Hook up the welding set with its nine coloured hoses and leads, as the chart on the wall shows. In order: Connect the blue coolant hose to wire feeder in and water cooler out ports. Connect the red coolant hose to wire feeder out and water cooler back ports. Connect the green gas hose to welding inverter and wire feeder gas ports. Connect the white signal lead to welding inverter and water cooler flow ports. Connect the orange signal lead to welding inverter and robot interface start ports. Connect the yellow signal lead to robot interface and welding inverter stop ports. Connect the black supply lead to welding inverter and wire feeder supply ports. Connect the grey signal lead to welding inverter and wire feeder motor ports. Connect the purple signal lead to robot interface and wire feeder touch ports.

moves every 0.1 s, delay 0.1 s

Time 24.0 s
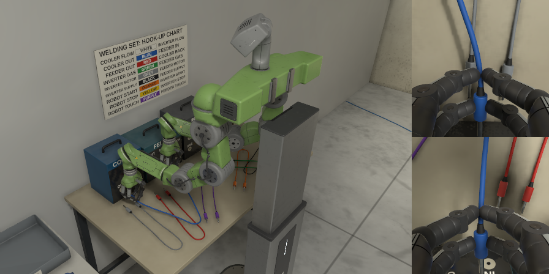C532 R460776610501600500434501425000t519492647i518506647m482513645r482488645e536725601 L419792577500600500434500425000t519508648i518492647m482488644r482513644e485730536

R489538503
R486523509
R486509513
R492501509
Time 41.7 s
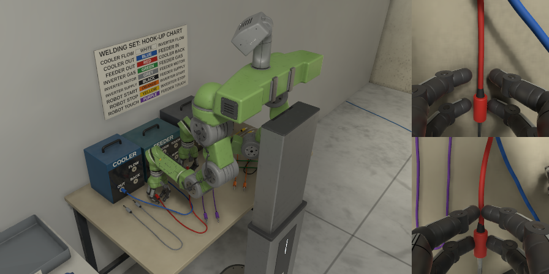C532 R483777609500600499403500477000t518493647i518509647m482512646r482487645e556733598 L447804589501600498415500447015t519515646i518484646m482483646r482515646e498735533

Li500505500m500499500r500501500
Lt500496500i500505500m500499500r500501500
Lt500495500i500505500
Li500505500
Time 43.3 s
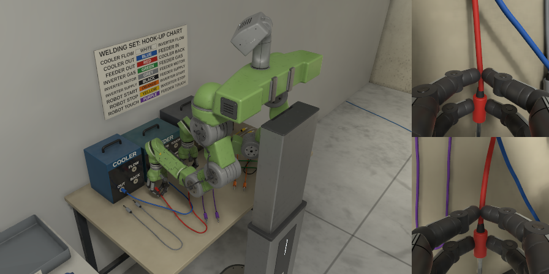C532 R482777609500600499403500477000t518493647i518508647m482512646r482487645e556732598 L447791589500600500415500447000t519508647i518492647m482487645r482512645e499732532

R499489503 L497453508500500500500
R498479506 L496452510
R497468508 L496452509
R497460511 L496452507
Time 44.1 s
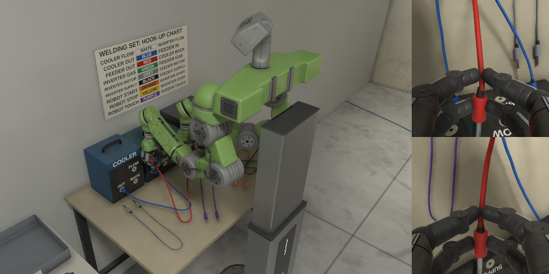C532 R481755616500600500403500475000t518493647i518508647m482512646r482487645e552719601 L442752591500600501419500442000t519508647i518493647m482487645r482512645e493713538

R522490537500487499500 L487504466500486500500
R525498538501486499500 L491504475500489500500
R526503538501485500500 L495503487
R526504538500485500500 L499501496
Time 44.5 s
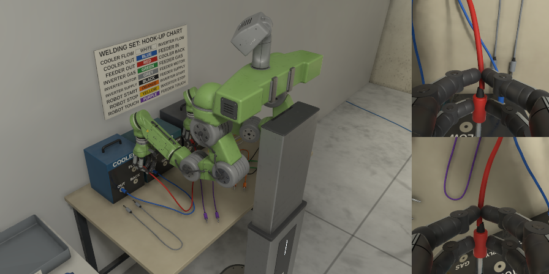C532 R489750631500600499409500458000t518493647i518508647m482512646r482487645e556713603 L436752578500600501432501426000t519508647i518493647m482487645r482512645e494712533

R527504538500485499500
R527504538501485499500e506502506
R526504537501485500500e504504507
R525503535501486500500e503502508
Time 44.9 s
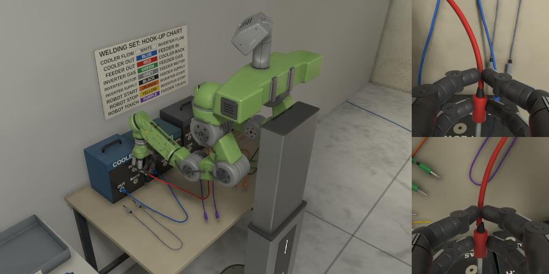C532 R501751648500600499421499439000t518493647i518508647m482512646r482487645e560713606 L436752577500600500433500425000t519508647i518493647m482487645r482512645e494713532

R521502529501488499500
R515502520501491499500
R508500510
hold
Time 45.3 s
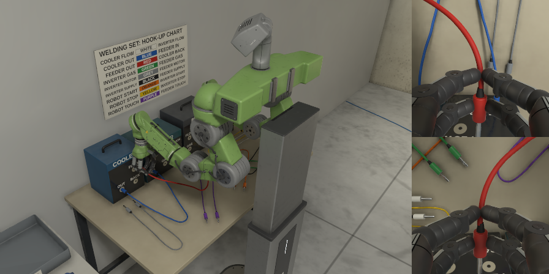C532 R510753661500600499433499426000t518493647i518508647m482512646r482487645e561713609 L436753577500600500433500426000t519508647i518493647m482487645r482512645e494713532

hold
hold
hold
hold
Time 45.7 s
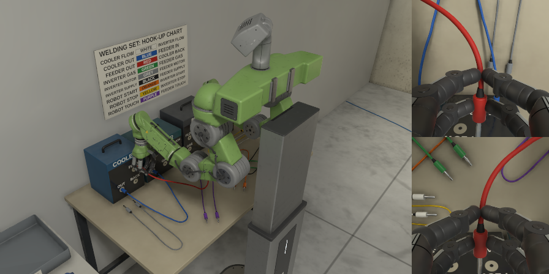C532 R510753661500600500434500425000t518493647i518508647m482512646r482487645e561713609 L436753577500600500433500426000t519508647i518493647m482487645r482512645e494713532

R500500499
hold
hold
hold
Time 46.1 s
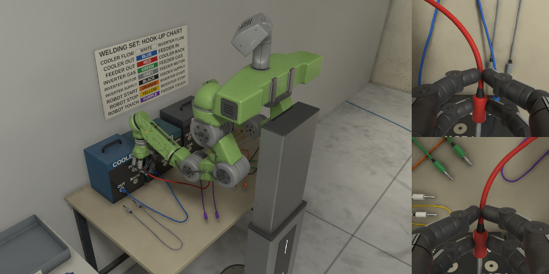C532 R510753661500600500434500425000t518493647i518508647m482512646r482487645e561713609 L436753577500600500433500426000t519508647i518493647m482487645r482512645e494713532

hold
hold
hold
hold
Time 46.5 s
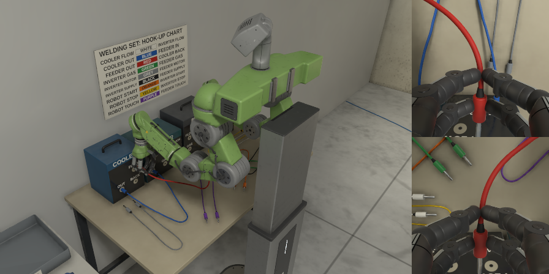C532 R510753661500600500434500425000t518493647i518508647m482512646r482487645e561713609 L436753577500600500433500426000t519508647i518493647m482487645r482512645e494713532

hold
hold
hold
R492502491 L502512502
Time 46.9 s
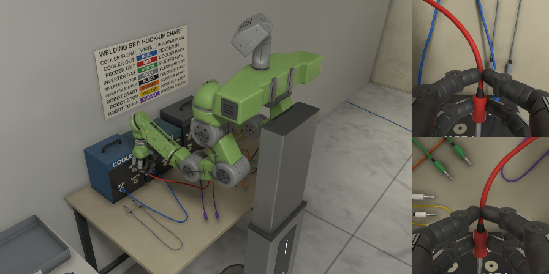C532 R510753661500600500434500425000t518493647i518508647m482512646r482487645e561713609 L436753577500600500433500426000t519508647i518493647m482487645r482512645e494713532

R481506482 L503526506
R470510473 L504540509
R463512467 L504549512
R460513464e485508497 L505555513e502517500
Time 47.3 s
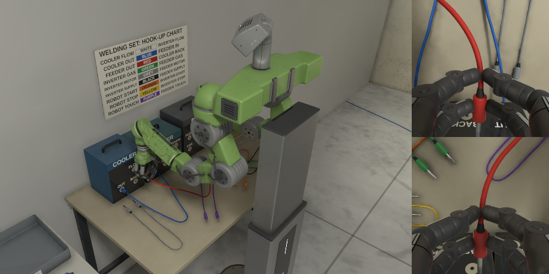C532 R500756653501600500434500425000t518493647i518508647m482512646r482487645e559716608 L437766580500600500433500426000t519508647i518493647m482487645r482512645e495719533

R459513463 L505554514
R459513462 L502549515
R459513463 L498541516
R459513463 L491525516
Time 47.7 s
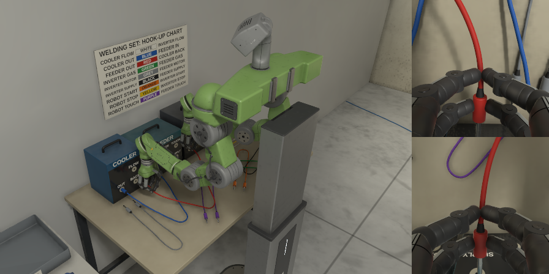C532 R482762637501600500434501425000t518493647i518508647m482512646r482487645e551719607 L438788587501600499433500426000t519508647i518493647m482487645r482512645e495726535

R462512465 L487510515
R470510472 L491501509501499501500
R479506480 L498499503
R490502489
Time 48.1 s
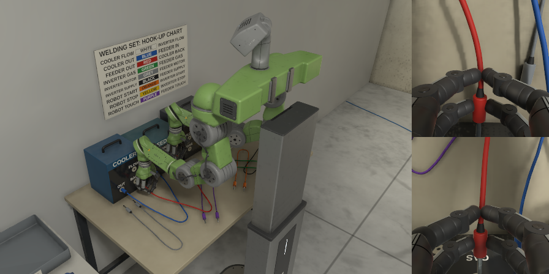C532 R467768625502600500434501425000t518493647i518508647m482512646r482487645e540722605 L433793592500600500434500425000t519508647i518493647m482487645r482512645e490727539

hold
hold
hold
hold
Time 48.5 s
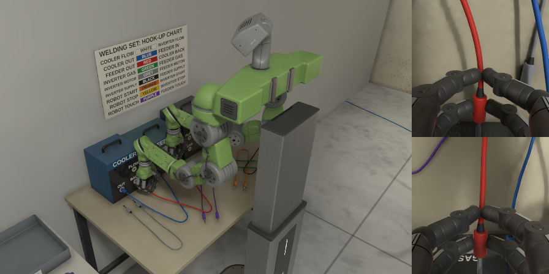C532 R465768623501600500434500425000t518493647i518508647m482512646r482487645e538722605 L434792592500600500434500425000t519508647i518493647m482487645r482512645e490727539

R500499500500500501500 Le498511502
Re500500500 Le499512501
hold
hold
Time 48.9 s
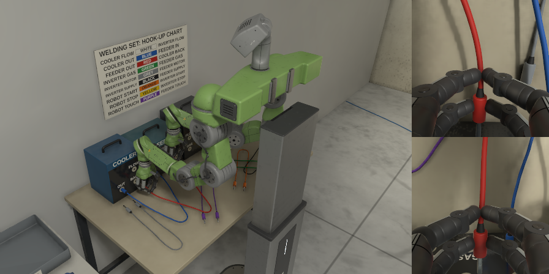C532 R465768623500600500434500425000t518493647i518508647m482512646r482487645e538722605 L433793592500600500434500425000t519508647i518493647m482487645r482512645e490729539

hold
hold
hold
L494500504
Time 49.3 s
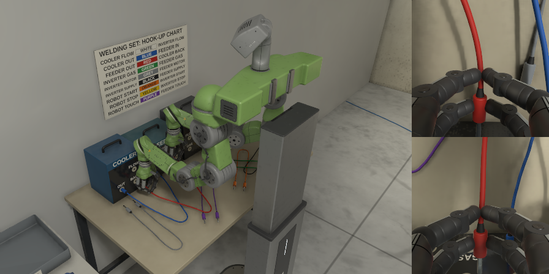C532 R465768623500600500434500425000t518493647i518508647m482512646r482487645e538722605 L434792592500600500434500425000t519508647i518493647m482487645r482512645e490730539

L489499509
Rt500529481 L487498511
L489498510499501500500
L491497509
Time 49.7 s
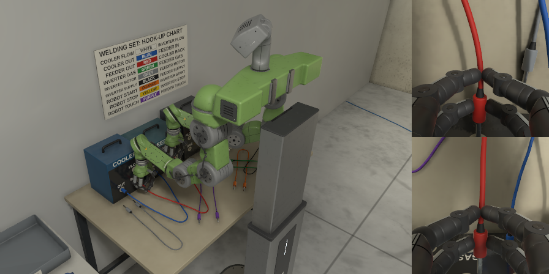C532 R465768623500600500434500425000t518493647i518508647m482512646r482487645e538722605 L429792596500600500434500425000t519508647i518493647m482487645r482512645e486729543

L492497509
L492497509
L491498509
L488497511
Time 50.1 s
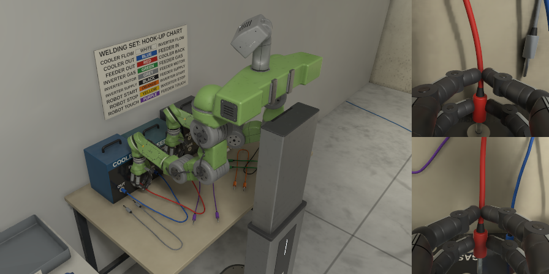C532 R465768623500600500434500425000t518493647i518508647m482512646r482487645e538722605 L426792599501600498433499426000t519508647i518493647m482487645r482512645e482727547

L486497513
L489499510
L489498510
L489499510502499501500
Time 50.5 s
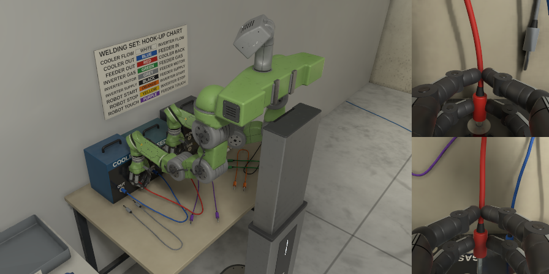C532 R466767622499600500434500425000t518493647i518508647m482512646r482487645e538722605 L424792600501600498433499426000t519508647i518493647m482487645r482512645e479726550

R497502502
hold
hold
hold
L495498504
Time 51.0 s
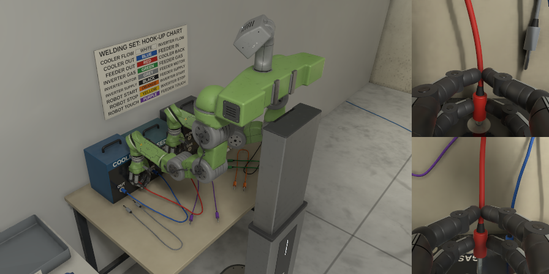C532 R466768622499600500434500425000t518493647i518508647m482512646r482487645e538722605 L424792600501600498433500425000t519508647i518493647m482487645r482512645e478725550

L499497500
L501499499
L501497500
L499496501
